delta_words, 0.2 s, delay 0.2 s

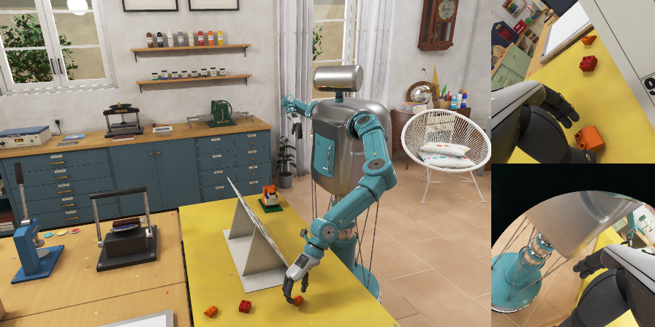R 294 465 1851, -1 100 0, 25 0 -97, 96, tips 15 -12 123, 21 106 124, 4 106 125. L 129 717 787, 1 100 0, 80 0 61, 45, tips 15 -17 125, 21 -77 125, 4 -77 125. Base. Camera 756, -2 33 95, 100 5 0

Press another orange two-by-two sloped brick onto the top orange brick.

R right 0t500500500i500500500 L left 1 down 18 tipaway 0 close 11t500494500i500505500m500505500 B500500500
